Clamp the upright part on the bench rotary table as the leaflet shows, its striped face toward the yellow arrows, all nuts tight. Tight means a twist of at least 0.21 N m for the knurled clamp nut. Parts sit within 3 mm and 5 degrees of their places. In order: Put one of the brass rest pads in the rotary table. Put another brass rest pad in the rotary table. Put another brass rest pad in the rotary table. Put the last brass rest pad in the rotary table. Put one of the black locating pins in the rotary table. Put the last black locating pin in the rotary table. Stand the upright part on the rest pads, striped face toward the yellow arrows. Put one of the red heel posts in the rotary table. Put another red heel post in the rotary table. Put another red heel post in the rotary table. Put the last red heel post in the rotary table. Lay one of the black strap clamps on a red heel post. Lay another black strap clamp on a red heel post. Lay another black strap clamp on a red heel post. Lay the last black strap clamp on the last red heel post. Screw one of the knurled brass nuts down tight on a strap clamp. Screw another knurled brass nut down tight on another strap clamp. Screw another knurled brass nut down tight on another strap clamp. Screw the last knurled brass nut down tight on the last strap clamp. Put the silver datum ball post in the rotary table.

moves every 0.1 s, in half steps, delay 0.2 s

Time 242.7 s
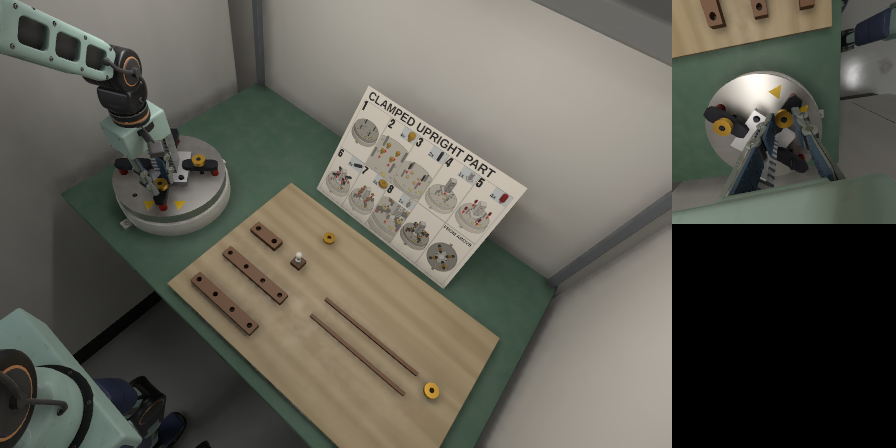C557 R423672382500600501437501422029e411546316

R498498501500558500500
R500498500500520500500
hold
hold
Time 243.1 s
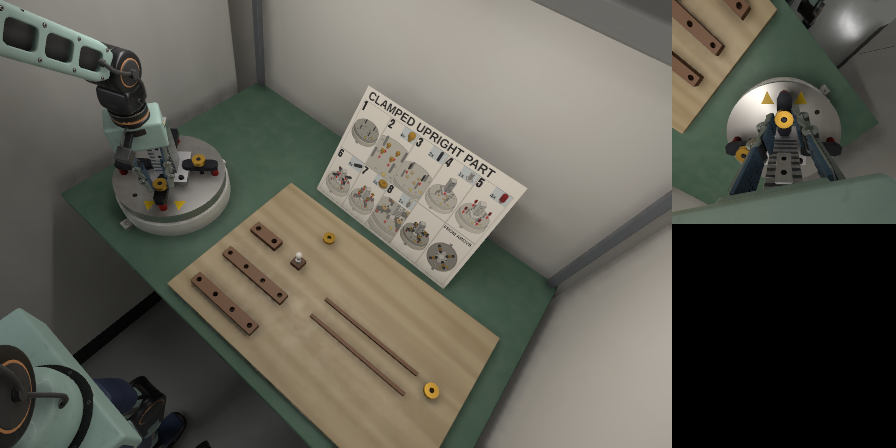C557 R422672382500600501406501466029e406546316

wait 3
R500496500
hold
hold
R500496500500478500510
R500496500500452500507
R499500498500426500500
R500502500499406498500
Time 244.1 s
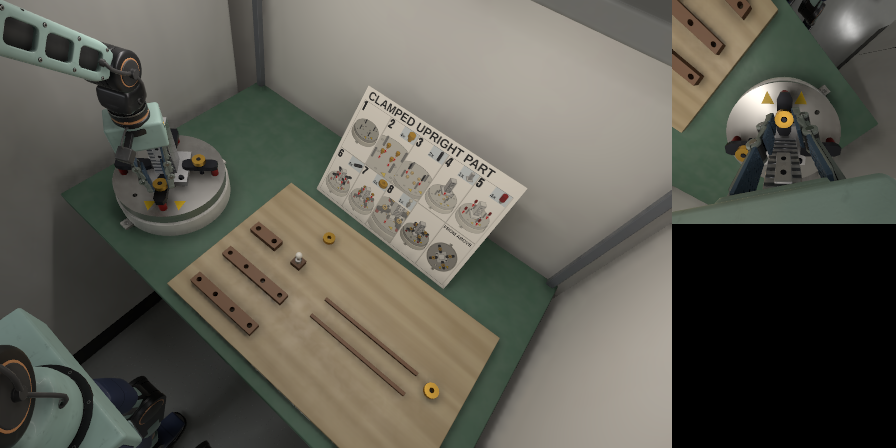C557 R422672382500600501408501460032e406546316

R502500499499396498500
R500500500500396500500
R500500500500396500500
R500500500500396500500
